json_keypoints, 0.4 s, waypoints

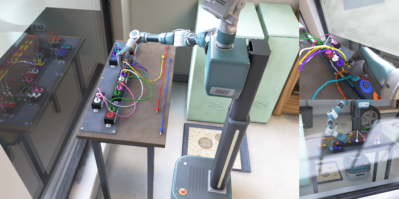R 584 -306 65, -20 67 -72, 85 48 22, 0, tips 22 39 124, 16 59 126, 6 45 63, -10 43 55, -22 42 51. Base. Camera 196 1061 1120, 12 -72 -69, -99 -16 0
{"arm": {"points": [607.7, -385.8, 151.1, 575.5, -310.5, 62.8, 592.5, -300.8, 67.1], "thumb": [22.5, 39.0, 124.4], "index": [15.6, 59.2, 126.0], "middle": [6.1, 44.8, 62.8], "ring": [-10.0, 43.3, 55.5], "little": [-21.9, 41.8, 50.8]}, "base": [0.0, 0.0, 0.000]}

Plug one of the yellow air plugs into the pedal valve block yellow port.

{"arm": {"points": [605.1, -384.5, 130.5, 571.3, -309.1, 42.9, 588.2, -299.4, 47.0], "thumb": [21.7, 78.4, 101.6], "index": [24.6, 18.0, 101.0], "middle": [6.1, 44.9, 63.0], "ring": [-9.9, 42.9, 55.5], "little": [-21.5, 41.7, 51.0]}, "base": [0.2, 0.0, 0.000]}
